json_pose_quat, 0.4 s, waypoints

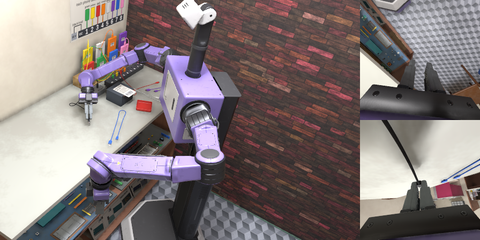R 452 -277 54, -3 73 -68, -100 -6 -2, 9. L 451 420 199, 0 0 -100, 0 100 0, 24. Base. Camera 549 1213 1215, -30 -75 -59, -95 24 18
{"right": {"position": [0.452, -0.277, 0.054], "rotation": [0.283, -0.670, 0.624, 0.284], "gripper": 0.009}, "left": {"position": [0.451, 0.420, 0.199], "rotation": [0.002, 0.000, -1.000, 0.001], "gripper": 0.024}, "base": [0.000, 0.000, 0.000]}

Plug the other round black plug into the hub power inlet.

{"right": {"position": [0.418, -0.359, 0.138], "rotation": [0.210, -0.766, 0.600, 0.098], "gripper": 0.000}, "left": {"position": [0.450, 0.420, 0.199], "rotation": [0.001, 0.000, -1.000, 0.001]}}
